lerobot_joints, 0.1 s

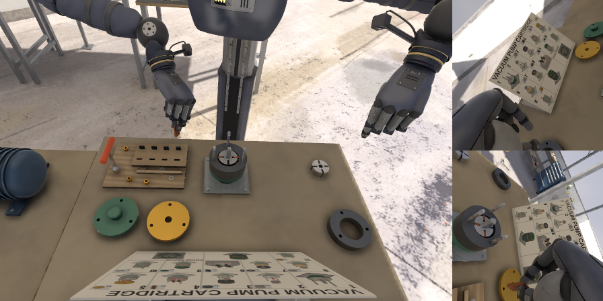R joints 84 45 -109 134 26 -52 42, 425 -63 1045, 35 -9 -93, 44 90 8, 0, tips 15 38 124, 16 54 125, 6 44 67, -10 41 59, -21 41 54. L joints 119 98 -116 125 86 -58 3, 420 370 1150, 1 0 -100, -91 42 0, 5, tips 15 -32 125, 15 -61 126, 7 -44 74, -10 -40 66, -21 -39 59. Torso joints 838. Base. Camera 864 145 1490, -65 -11 -75, -23 97 6
{"right_j1.pos": 83.7, "right_j2.pos": 45.3, "right_j3.pos": -109.3, "right_j4.pos": 133.6, "right_j5.pos": 25.7, "right_j6.pos": -52.5, "right_j7.pos": 41.8, "right_grip.pos": 0, "right_thumb_x.pos": 14.7, "right_thumb_y.pos": 38.0, "right_thumb_z.pos": 124.2, "right_index_x.pos": 16.5, "right_index_y.pos": 53.8, "right_index_z.pos": 125.4, "right_middle_x.pos": 6.0, "right_middle_y.pos": 43.6, "right_middle_z.pos": 66.6, "right_ring_x.pos": -10.2, "right_ring_y.pos": 40.8, "right_ring_z.pos": 59.5, "right_little_x.pos": -21.4, "right_little_y.pos": 40.9, "right_little_z.pos": 54.0, "left_j1.pos": 119.5, "left_j2.pos": 98.3, "left_j3.pos": -115.5, "left_j4.pos": 125.4, "left_j5.pos": 86.4, "left_j6.pos": -58.2, "left_j7.pos": 3.5, "left_grip.pos": 5, "left_thumb_x.pos": 14.7, "left_thumb_y.pos": -32.2, "left_thumb_z.pos": 124.5, "left_index_x.pos": 15.4, "left_index_y.pos": -61.1, "left_index_z.pos": 125.7, "left_middle_x.pos": 6.5, "left_middle_y.pos": -43.6, "left_middle_z.pos": 74.1, "left_ring_x.pos": -9.9, "left_ring_y.pos": -40.2, "left_ring_z.pos": 66.1, "left_little_x.pos": -21.3, "left_little_y.pos": -39.5, "left_little_z.pos": 59.1, "t1.pos": 837.6, "forward.pos": 0.0, "left.pos": 0.0, "turn_left.pos": 0.0}

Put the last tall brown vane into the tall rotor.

{"right_j1.pos": 85.9, "right_j2.pos": 37.2, "right_j3.pos": -109.4, "right_j4.pos": 128.7, "right_j5.pos": 31.1, "right_j6.pos": -46.4, "right_j7.pos": 36.5, "right_grip.pos": 0, "right_thumb_x.pos": 15.6, "right_thumb_y.pos": 43.7, "right_thumb_z.pos": 122.0, "right_index_x.pos": 17.4, "right_index_y.pos": 47.6, "right_index_z.pos": 123.3, "right_middle_x.pos": 6.0, "right_middle_y.pos": 43.5, "right_middle_z.pos": 66.4, "right_ring_x.pos": -10.5, "right_ring_y.pos": 41.0, "right_ring_z.pos": 59.3, "right_little_x.pos": -20.9, "right_little_y.pos": 40.8, "right_little_z.pos": 53.8, "left_j1.pos": 119.4, "left_j2.pos": 98.4, "left_j3.pos": -115.7, "left_j4.pos": 125.4, "left_j5.pos": 86.3, "left_j6.pos": -57.9, "left_j7.pos": 3.4, "left_grip.pos": 5, "left_thumb_x.pos": 14.8, "left_thumb_y.pos": -31.6, "left_thumb_z.pos": 123.9, "left_index_x.pos": 14.9, "left_index_y.pos": -61.3, "left_index_z.pos": 124.9, "left_middle_x.pos": 6.5, "left_middle_y.pos": -43.6, "left_middle_z.pos": 74.3, "left_ring_x.pos": -9.9, "left_ring_y.pos": -40.4, "left_ring_z.pos": 66.1, "left_little_x.pos": -21.1, "left_little_y.pos": -39.4, "left_little_z.pos": 59.1, "t1.pos": 839.3, "forward.pos": 0.0, "left.pos": 0.0, "turn_left.pos": 0.0}
